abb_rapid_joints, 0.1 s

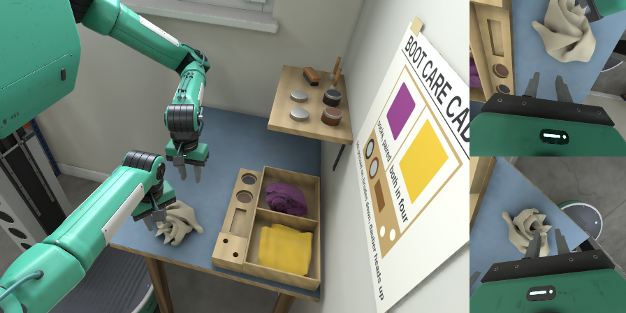R joints 61 29 -99 114 -124 81 130, 405 -58 85, 1 1 -100, -64 -77 -1, 30. L joints 47 33 -75 116 50 -95 -14, 449 95 125, 7 0 -100, -100 -1 -7, 34. Torso joints 780. Base. Camera 671 -447 731, -13 74 -66, 97 23 7
T_ROB_R: MoveAbsJ [61.1,28.5,-98.8,114.2,-123.8,80.5,130.4], vmax, fine, tool0;
T_ROB_R: g_MoveTo 29.8;
T_ROB_L: MoveAbsJ [47.1,32.6,-74.8,115.8,50.0,-95.2,-13.8], vmax, fine, tool0;
T_ROB_L: g_MoveTo 34.2;
Set_torso [779.8];
Set_base [0.0,0.0,0.0];

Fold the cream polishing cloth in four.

T_ROB_R: MoveAbsJ [61.5,27.5,-100.4,113.9,-123.8,80.2,124.6], vmax, fine, tool0;
